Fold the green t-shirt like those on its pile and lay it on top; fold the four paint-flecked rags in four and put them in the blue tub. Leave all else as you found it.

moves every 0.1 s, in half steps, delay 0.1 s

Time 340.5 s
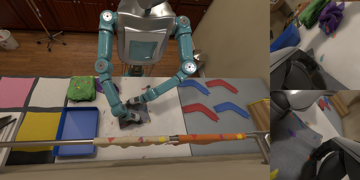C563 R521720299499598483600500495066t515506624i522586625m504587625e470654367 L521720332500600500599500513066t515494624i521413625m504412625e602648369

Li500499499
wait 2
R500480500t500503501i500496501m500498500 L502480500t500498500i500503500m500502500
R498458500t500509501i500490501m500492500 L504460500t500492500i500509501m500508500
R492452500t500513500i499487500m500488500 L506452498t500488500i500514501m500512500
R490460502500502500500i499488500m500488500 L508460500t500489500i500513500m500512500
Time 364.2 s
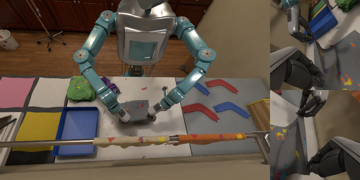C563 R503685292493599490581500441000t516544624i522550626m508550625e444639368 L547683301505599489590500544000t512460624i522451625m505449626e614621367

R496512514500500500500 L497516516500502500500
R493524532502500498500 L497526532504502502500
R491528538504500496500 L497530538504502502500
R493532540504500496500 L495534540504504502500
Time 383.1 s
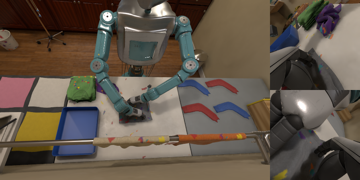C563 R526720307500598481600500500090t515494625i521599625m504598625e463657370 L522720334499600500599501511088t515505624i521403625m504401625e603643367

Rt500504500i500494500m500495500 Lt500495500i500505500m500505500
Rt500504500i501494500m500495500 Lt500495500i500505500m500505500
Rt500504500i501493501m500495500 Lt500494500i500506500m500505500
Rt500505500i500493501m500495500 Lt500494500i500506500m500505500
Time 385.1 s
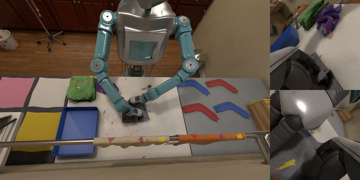C563 R526720307500598481600500500044t515515624i521580625m504569625e463657370 L522720334499600500599501511037t515482624i521430625m504429625e603643367

Rt500505500m500495500 Lt500496500i500505500m500505500
Rt500505500i500495500m500494500 Lt500495500i500505500m500505500
Rt500505500m500494500 Lt500495500i500505500m500505500
Rt500505500i500495500m500494500 Lt500495500i500505500m500505500
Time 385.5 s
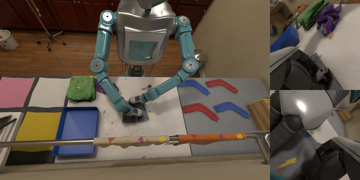C563 R526720307500598481600500500033t515520625i521576625m504561626e463657370 L522720334499600500599501511026t515477624i521436626m504436625e603643367

Rt500505500i501495500m500494500 Lt500495500i500506500m500505500
Rt500505500m500494500 Lt500495500i500506500m500505500
Rt500506500i500495500m500494500 Lt500495500i500506500m500505500
Rt500506500i500495500m500494499 Lt500495500i500506500m500505500
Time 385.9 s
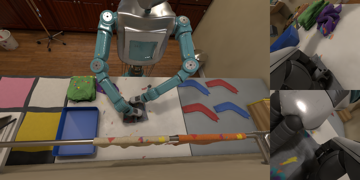C563 R526720306500598481600500500023t515525625i521572625m504555626e463657369 L522720334499600500599501511015t515471624i521442626m504442625e603643367

Rt500506500i500495500m500493499 Lt500495500i500507500m500505500
Rt500506499i500495500m500494499 Lt500495500i500507499m500505500
Rt500507500i500495500 Lt500494500i501508499m500506500
Ri500495500m500497500 Lt500494500i500507498m500506500
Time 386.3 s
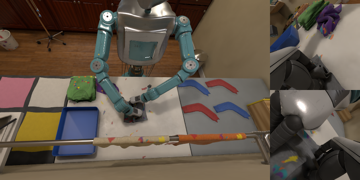C563 R526720306500598481600500500014t515530625i521568626m504549626e463657369 L522720334499600500599501511006t515468625i521447626m504447626e603643367

Rt500506500i500494500 Lt501498499m500506499
Rt500508499i500494499 Lt502484495i499510496m500505497
Rt500509499i500493500 Lt503470488i498518492m500509494
Rt500504499i500494500 Lt505461482i497524488m501512493
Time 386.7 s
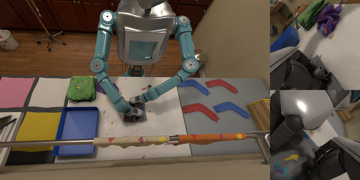C563 R526720306500598481600500500006t515534626i521562626m504548627e462657369 L522720334499600500599501511001t514466625i522450626m504450625e603642367

Ri500495500 Lm501512493
Ri500492499
Ri500492499 Li497524487m502512493
Ri500492499
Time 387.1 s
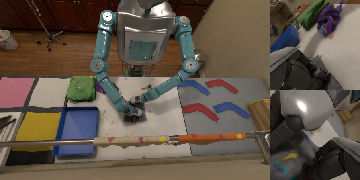C563 R526719306500598481600500500004t516534625i521557626m504548626e463657369 L522720334499600500599501511000t514465625i521451625m506451625e603642367

Ri500492499
Rt500510498i500493498m501496498 Lt505463482
Rt501523492i499486494m501492496
Rt503535484i498479489m502488493
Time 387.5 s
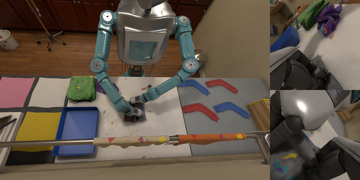C563 R526720306500598481600500500002t516534625i521553626m504548626e463657369 L522720334499600500599501511000t514465625i522450625m506450626e603642367

Rt504538481i497476487m502486491
hold
Ri498477488m503487492
hold
Rm502486491
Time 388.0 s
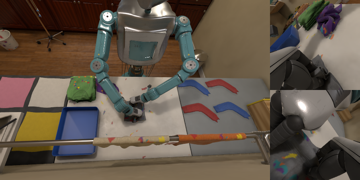C563 R526720306500598481600500500000t516536625i521552626m504549627e463657369 L522720334499600500599501511000t514465625i522450625m506450626e603642367

hold
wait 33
R498500500 L500500502
R498492500498500500500 L502492502500500498500
R498478500e482486495 L502478502498500498500
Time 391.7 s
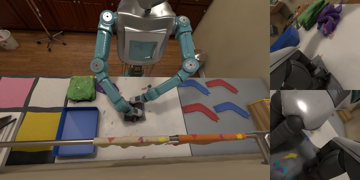C563 R526719307500598481600500500000t516536625i521552626m505549627e462657369 L522719334499600500599501511000t515465625i522450625m506450626e603642367

R498464500498500500500 L500464502496502500500
R498450500496500500500 L500452502494502500500
R498444500 L500444502494502500500
R500438498496498500500 L500438502494502500500
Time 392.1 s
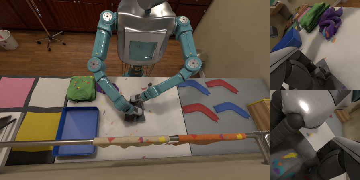C563 R525711307500598479600500500000t516536625i521552626m505549626e457652368 L523711334500600496600501510000t515465625i522451625m506450626e606634366

R500434498496498500500 L500434502494502498500e512446498
R500432500496500500500 L502432502494500498500e508442498
R498434500496500500500 L500434502494500500500e508446500
R498436500496498500500 L500438502494502500500
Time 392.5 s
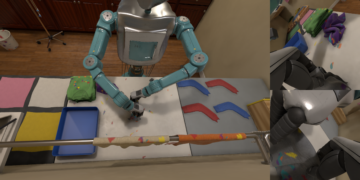C563 R525697307500597476600500501000t516536625i521552626m505549626e453646367 L523697334501600491600500509000t515465625i522451625m506450626e608623366

R500440498496498500500 L500442502494502498500
R500448498 L500448502496502498500
R498456498498500500500 L500456502496502500500
R498468500498500500500 L502468502
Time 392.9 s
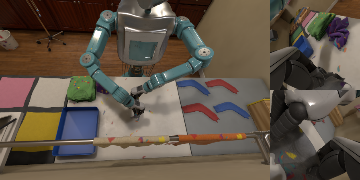C563 R525686306500596474600500502000t516536625i521552626m505549626e451641366 L523686334501599487600500507000t515465625i522451625m506450626e610616367

R500480498 L500480500498500500500
R500490498 L500490500
hold
hold
